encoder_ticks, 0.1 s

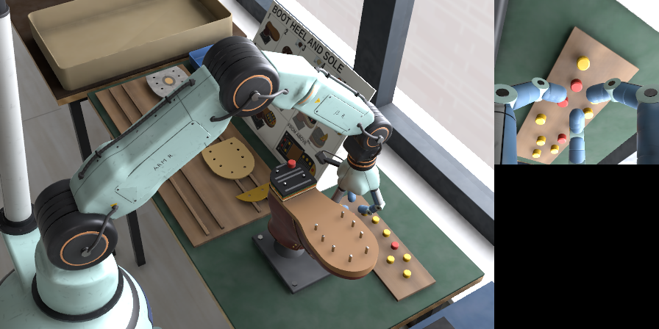R joints 5 41 84 1 46 -4, 553 -50 842, 0 0 -100, 100 -2 0, 25, tips 0 -21 133, 18 10 132, -18 11 133. Torso joints 249. Base. Camera -129 -738 1947, 35 60 -72, 86 -50 1
2104,2512,3002,2060,2573,1997,25,0,-21,133,18,10,132,-18,11,133,249,0,0,2048

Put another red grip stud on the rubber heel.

2104,2541,3003,2059,2541,1998,26,0,-21,133,17,10,133,-18,11,133,249,0,0,2048
